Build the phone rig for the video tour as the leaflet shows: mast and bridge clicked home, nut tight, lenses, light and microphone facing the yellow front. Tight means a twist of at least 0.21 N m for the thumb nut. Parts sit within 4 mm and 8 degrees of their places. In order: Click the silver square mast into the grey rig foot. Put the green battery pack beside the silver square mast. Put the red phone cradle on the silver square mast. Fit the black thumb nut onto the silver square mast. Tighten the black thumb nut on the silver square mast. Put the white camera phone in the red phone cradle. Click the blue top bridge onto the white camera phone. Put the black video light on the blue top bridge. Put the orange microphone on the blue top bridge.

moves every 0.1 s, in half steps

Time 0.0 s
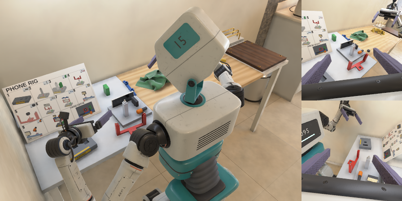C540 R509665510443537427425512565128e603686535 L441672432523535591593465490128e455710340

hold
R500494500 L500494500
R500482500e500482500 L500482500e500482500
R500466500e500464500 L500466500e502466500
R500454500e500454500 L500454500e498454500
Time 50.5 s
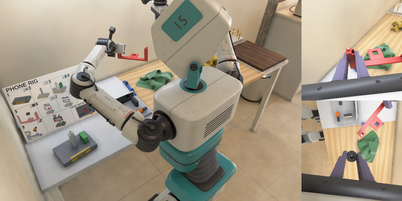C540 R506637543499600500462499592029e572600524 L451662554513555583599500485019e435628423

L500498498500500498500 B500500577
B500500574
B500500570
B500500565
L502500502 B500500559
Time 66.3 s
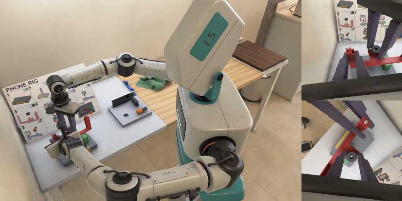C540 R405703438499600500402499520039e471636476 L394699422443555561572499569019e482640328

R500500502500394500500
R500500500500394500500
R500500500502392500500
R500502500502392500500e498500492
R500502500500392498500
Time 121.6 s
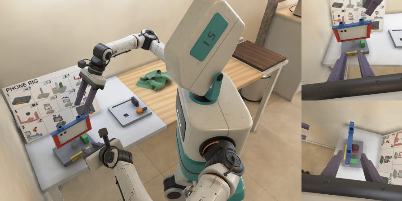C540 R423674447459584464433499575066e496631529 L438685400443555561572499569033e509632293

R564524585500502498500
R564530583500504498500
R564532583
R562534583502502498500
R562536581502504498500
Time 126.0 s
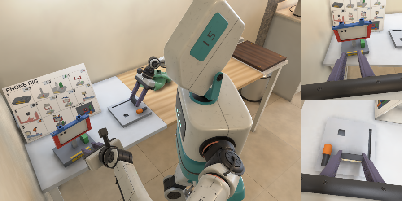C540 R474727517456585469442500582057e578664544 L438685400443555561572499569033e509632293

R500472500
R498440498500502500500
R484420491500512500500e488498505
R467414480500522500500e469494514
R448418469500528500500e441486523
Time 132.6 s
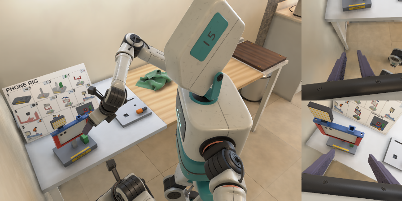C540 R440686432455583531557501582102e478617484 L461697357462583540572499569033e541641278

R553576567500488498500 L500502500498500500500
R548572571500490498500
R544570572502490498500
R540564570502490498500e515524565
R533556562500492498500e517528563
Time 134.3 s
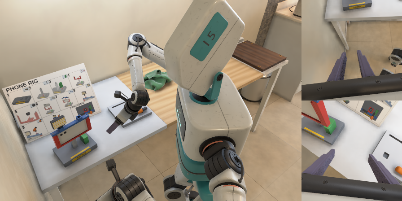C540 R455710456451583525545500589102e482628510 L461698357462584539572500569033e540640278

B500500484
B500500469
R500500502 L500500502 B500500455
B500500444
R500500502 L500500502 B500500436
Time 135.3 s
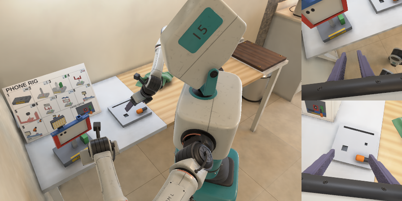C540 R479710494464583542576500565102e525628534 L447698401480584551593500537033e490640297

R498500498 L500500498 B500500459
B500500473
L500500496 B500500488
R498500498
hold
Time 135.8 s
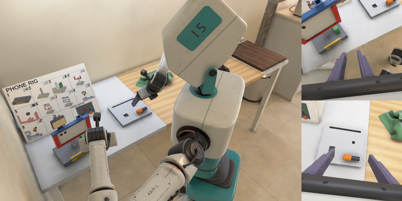C540 R486710501468583545581500558102e535628536 L446698410485584552596500528033e480640304

hold
hold
R502522502
R504544506500502500500
R502558508
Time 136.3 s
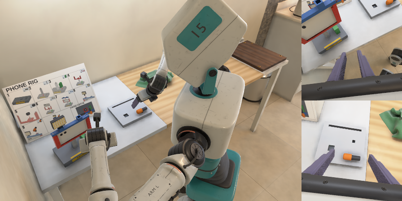C540 R486715502468583545582500558102e534631536 L446698410484584552596500529033e480640304

R502560508500502500500
R500554508
R496544508e492522500
R496536506e494514500
R498526504
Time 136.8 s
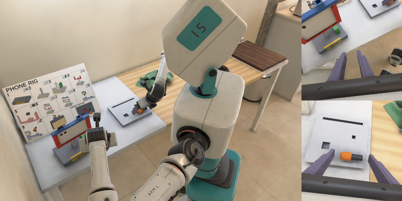C540 R486728504469583545582500557102e531639536 L446698410484584552596500529033e480641304

R500514502
hold
hold
R500500500498500500460
R500500500500500500460
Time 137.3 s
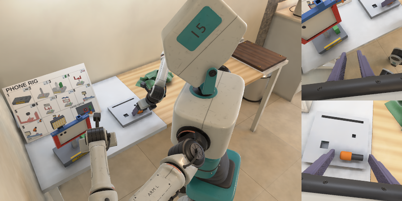C540 R486730504468584545582500557102e531640537 L446698410484584552596500528033e480641304

R500500500500500500460
R500500500500500500460
R500500500500500500460
R500500500500500500490
R500500500500500500490
R500500500500500500490
hold
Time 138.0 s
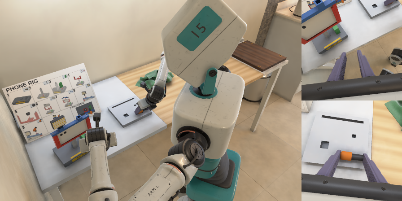C540 R486730504468584545582500557065e531640537 L446698410484584552596500528033e480641304

hold
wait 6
R498500500
hold
hold
R500472498
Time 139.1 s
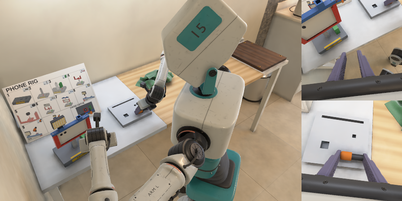C540 R486730504469584545582500557065e531640536 L446698410484584552596500528033e480641304

R498444498500498500500
R488430491500486500500
R479428483500474500500e528450505
R468430470500466500500
R458436462500464500500
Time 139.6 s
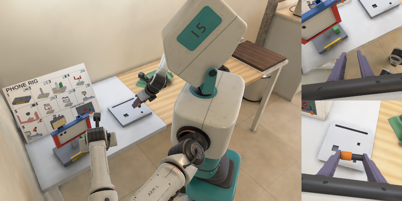C540 R481712500461584539571500570065e537629538 L446698410484584552596500528033e480641304

R452442457500464500500
R450446455500464500500
R448448453500464500500
R448450451498462502500e501478490
R447454449498462502500e499480490
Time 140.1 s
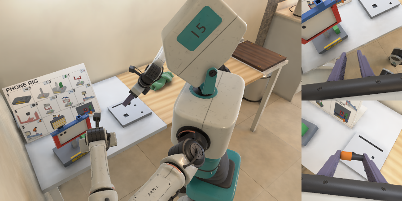C540 R469699489452584526547500589065e537622535 L446698410484584552596500529033e480640304

R447454449500462502500e493486488
R447456449500464500500e489490487
R447456449498464500500e487492487
R447456449498464502500e485494487
R447458449500462502500
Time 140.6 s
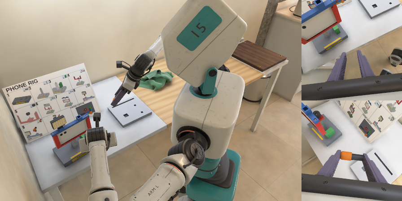C540 R453686474446584505510501599065e533619531 L446698410484584552596500529033e480640304

R447458447500462502500
R447458445500462500500
R447460447500464500500
R447462447498464502500
R447464447498464502500
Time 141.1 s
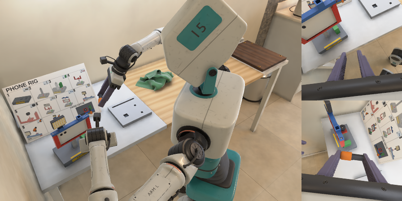C540 R439675459448584486475501597065e525620524 L446698410484584552596500529033e480640304

R447464447500464502500
R447466445500462502500
R447470445500462502500
R445480445500464502500
R447494447500466502500
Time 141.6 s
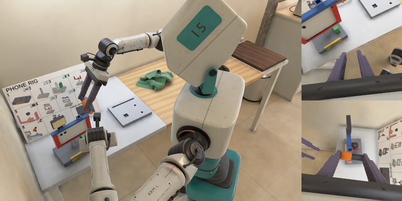C540 R424667444456584468443502582065e512625510 L446698410484584552596500529033e480640304

R462516460500470502500
R479532479500478502500
R490524493
hold
R500500500500500500500
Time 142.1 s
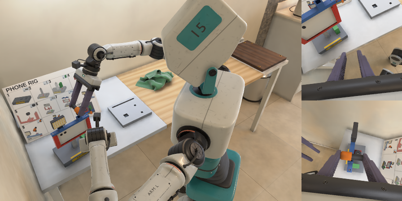C540 R418671438461584461431501572065e507630503 L446698410484584552596500528033e480640304

hold
hold
R502510500500500502500
R502518500500500504500
R502516502
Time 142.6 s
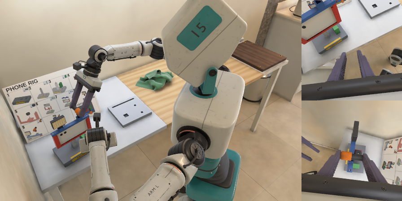C540 R419673438460583461431501572065e508631505 L446698410484584552596500528033e480640304

R500512502
R500512500
R500512500
hold
R500502500
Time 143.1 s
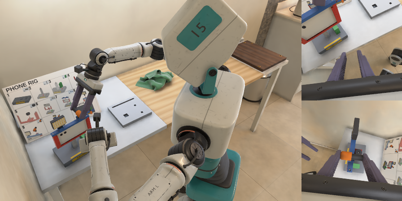C540 R419676439460583461431500572065e508633506 L446698410484584552596500528033e480640304

hold
hold
R500512500
R500522500
R500518500
hold
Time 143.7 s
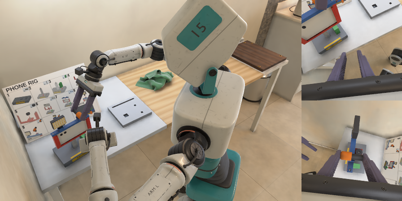C540 R419679439460583461431500572065e508634506 L446698410484584552596500528033e480640304

hold
R500506500500500498515
hold
hold
hold
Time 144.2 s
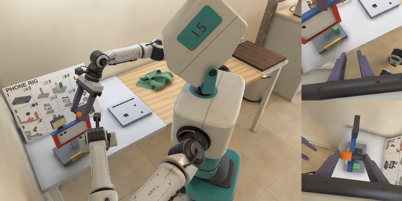C540 R419679439460583461431501572080e508634506 L446698410484584552596500528033e480640304

hold
hold
hold
hold
hold
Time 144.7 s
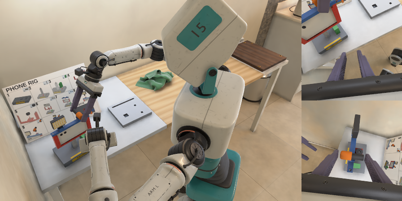C540 R419679439460583461431501572080e507634506 L446698410484584552596500528033e480640304

R504478504
R508454506
R519438511
R533436514500500500510
R553444515
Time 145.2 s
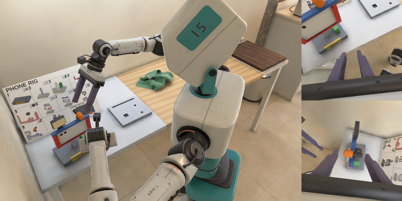C540 R424666441460583461431500572080e510628509 L446698410484584552596500528033e480640304

R573462518e543468552
R581476516
R581486516
R571492512
R556496509
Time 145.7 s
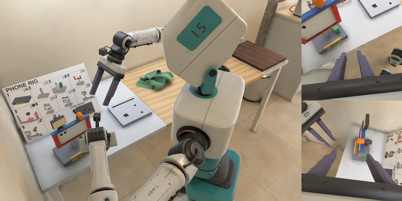C540 R445660445459583461431500572090e522623523 L446698410484584552596500528033e480640304

R530500506
R510502503
hold
hold
hold
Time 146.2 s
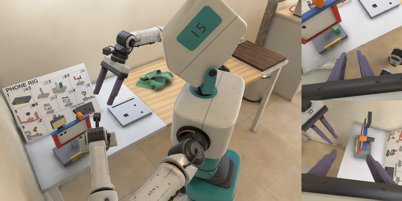C540 R447661446460583461431501572090e524623525 L446698410484584552596500528033e480640304

hold
hold
hold
hold
hold
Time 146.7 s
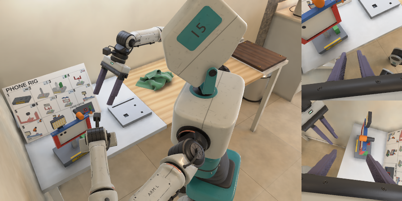C540 R447661446460583461431501572090e524623525 L446698410484584552596500528033e480640304

done
